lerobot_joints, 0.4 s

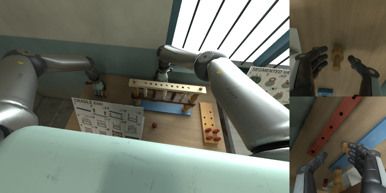R joints 82 -8 -133 38 -55 32 -77, 629 -26 848, -8 6 -100, -71 -70 1, 53, tips 0 -36 145, 23 35 146, 0 35 146, -23 35 146. L joints 77 41 -124 64 -49 9 -61, 548 407 775, -3 -1 -100, 100 0 -3, 54, tips 0 36 145, 23 -35 147, 0 -35 147, -23 -35 147. Torso joints 833. Base. Head 8 60. Camera 123 12 1543, 49 7 -87, 14 -99 0
{"right_j1.pos": 82.3, "right_j2.pos": -8.1, "right_j3.pos": -132.8, "right_j4.pos": 37.7, "right_j5.pos": -54.7, "right_j6.pos": 31.6, "right_j7.pos": -77.4, "right_grip.pos": 42, "right_thumb_x.pos": 0.0, "right_thumb_y.pos": -36.2, "right_thumb_z.pos": 144.9, "right_index_x.pos": 23.0, "right_index_y.pos": 34.7, "right_index_z.pos": 146.4, "right_middle_x.pos": 0.0, "right_middle_y.pos": 34.8, "right_middle_z.pos": 146.5, "right_ring_x.pos": -23.0, "right_ring_y.pos": 35.0, "right_ring_z.pos": 146.5, "left_j1.pos": 77.5, "left_j2.pos": 41.2, "left_j3.pos": -124.0, "left_j4.pos": 64.0, "left_j5.pos": -48.9, "left_j6.pos": 9.2, "left_j7.pos": -61.1, "left_grip.pos": 42, "left_thumb_x.pos": 0.0, "left_thumb_y.pos": 36.5, "left_thumb_z.pos": 144.9, "left_index_x.pos": 23.0, "left_index_y.pos": -34.6, "left_index_z.pos": 146.7, "left_middle_x.pos": 0.0, "left_middle_y.pos": -34.7, "left_middle_z.pos": 146.7, "left_ring_x.pos": -23.0, "left_ring_y.pos": -34.8, "left_ring_z.pos": 146.5, "t1.pos": 833.3, "forward.pos": 0.0, "left.pos": 0.0, "turn_left.pos": 0.0, "pan.pos": 7.8, "tilt.pos": 60.1}

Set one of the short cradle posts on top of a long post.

{"right_j1.pos": 83.3, "right_j2.pos": -4.6, "right_j3.pos": -127.2, "right_j4.pos": 45.8, "right_j5.pos": -58.0, "right_j6.pos": 25.9, "right_j7.pos": -93.0, "right_grip.pos": 43, "right_thumb_x.pos": 0.0, "right_thumb_y.pos": -36.0, "right_thumb_z.pos": 144.9, "right_index_x.pos": 23.0, "right_index_y.pos": 35.0, "right_index_z.pos": 146.4, "right_middle_x.pos": 0.0, "right_middle_y.pos": 35.2, "right_middle_z.pos": 146.5, "right_ring_x.pos": -23.0, "right_ring_y.pos": 35.3, "right_ring_z.pos": 146.5, "left_j1.pos": 77.3, "left_j2.pos": 41.1, "left_j3.pos": -124.0, "left_j4.pos": 63.8, "left_j5.pos": -48.8, "left_j6.pos": 9.3, "left_j7.pos": -61.1, "left_grip.pos": 43, "left_thumb_x.pos": 0.0, "left_thumb_y.pos": 36.3, "left_thumb_z.pos": 145.0, "left_index_x.pos": 23.0, "left_index_y.pos": -33.8, "left_index_z.pos": 146.6, "left_middle_x.pos": 0.0, "left_middle_y.pos": -33.9, "left_middle_z.pos": 146.6, "left_ring_x.pos": -23.0, "left_ring_y.pos": -34.0, "left_ring_z.pos": 146.5, "t1.pos": 834.3, "forward.pos": 0.1, "left.pos": 0.0, "turn_left.pos": 0.0, "pan.pos": 7.8, "tilt.pos": 60.1}
